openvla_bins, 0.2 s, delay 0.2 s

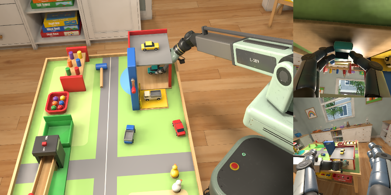R 317 -527 1386, -94 33 -9, -28 -58 77, 126, tips 0 -75 146, 12 74 147, -12 74 147. L 53 -150 1586, -67 54 52, 6 73 -68, 35, tips 0 27 145, 12 -26 146, -12 -25 147. Camera 1681, -4 -70 -71

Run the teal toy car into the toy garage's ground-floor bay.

128 128 128 128 128 128 255 128 128 128 128 128 128 128 128 128 126 128 128 129 126 130 40 128 131 129 128 125 129 128 127 128
